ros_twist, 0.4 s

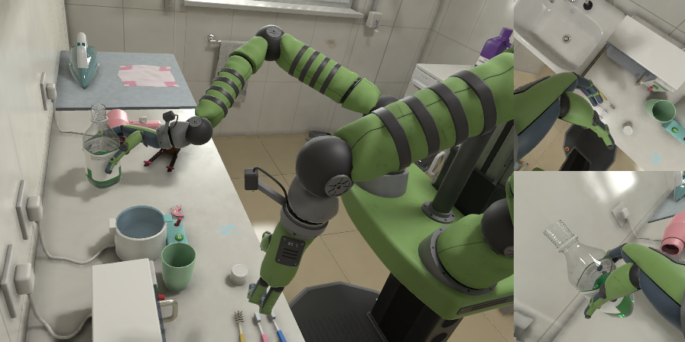R 832 -282 104, 81 44 -40, 50 -87 5, 80, tips 15 0 147, 23 95 145, 6 95 145. L 588 195 200, -13 -61 -78, -34 -71 62, 73, tips 15 3 145, 23 -85 144, 6 -85 143. Camera 822 614 704, -35 -75 -56, -94 32 15

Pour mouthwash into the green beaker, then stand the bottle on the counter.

right_twist: {linear: {x: -0.004, y: 0.001, z: -0.048}, angular: {x: -0.01, y: -0.01, z: 0.02}}
right_gripper: {position: 0.065}
right_thumb: {thumb_x: 0.000, thumb_y: 0.000, thumb_z: 0.000}
right_index: {index_x: 0.000, index_y: 0.000, index_z: 0.000}
right_middle: {middle_x: 0.000, middle_y: 0.000, middle_z: 0.000}
left_twist: {linear: {x: 0.000, y: 0.000, z: 0.000}, angular: {x: 0.00, y: 0.00, z: 0.00}}
left_gripper: {position: 0.073}
left_thumb: {thumb_x: 0.000, thumb_y: 0.000, thumb_z: 0.000}
left_index: {index_x: 0.000, index_y: 0.000, index_z: 0.000}
left_middle: {middle_x: 0.000, middle_y: 0.000, middle_z: 0.000}
